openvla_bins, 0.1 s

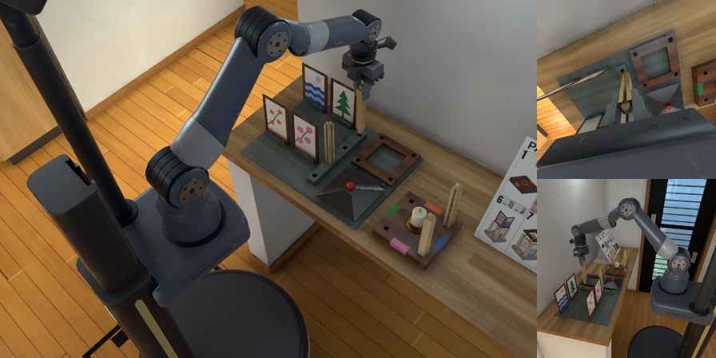R 263 -242 1548, 11 62 78, 66 54 -52, 20. Base. Camera 1298, -11 -62 -78

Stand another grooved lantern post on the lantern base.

130 142 113 130 142 145 0 128 128 128
